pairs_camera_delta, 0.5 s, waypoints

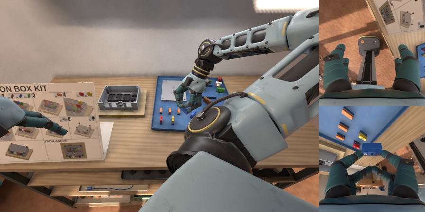R 93 -1 569, -36 81 46, 57 58 -58, 36, tips 19 -26 130, 19 27 131, -19 5 123, -19 -5 123. L -280 92 299, 0 71 71, 51 -61 61, 112, tips 19 66 131, 19 -66 131, -19 -66 131, -19 66 131. Base. Head -59 45. Camera 543, 0 -70 -71

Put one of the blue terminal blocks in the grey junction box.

R: position x=-91 y=-32 z=+35 rotation rx=+0.3 ry=+7.9 rz=+6.5 grip=-15 thumb thumb_x=+0 thumb_y=+34 thumb_z=-15 index index_x=+0 index_y=-52 index_z=-36 middle middle_x=+0 middle_y=-24 middle_z=-17 ring ring_x=+0 ring_y=+24 ring_z=-17 | L: position x=+0 y=+0 z=+0 | base forward=+0 left=+0 turn_left=+0.0 | head pan=+0.3 tilt=+0.0
